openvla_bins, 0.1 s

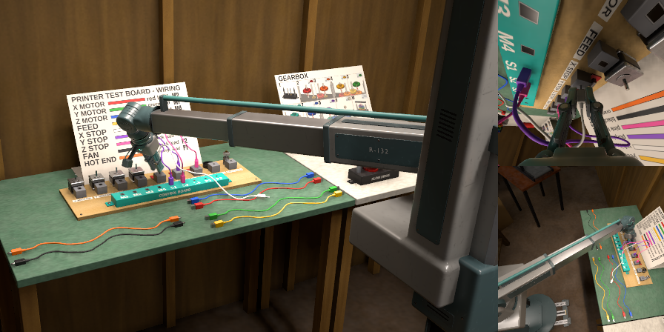R -298 0 2030, 21 63 75, -87 -22 44, 13. Base. Camera 1691, 4 -92 -40

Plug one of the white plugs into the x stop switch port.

128 130 129 128 128 128 1 128 128 128
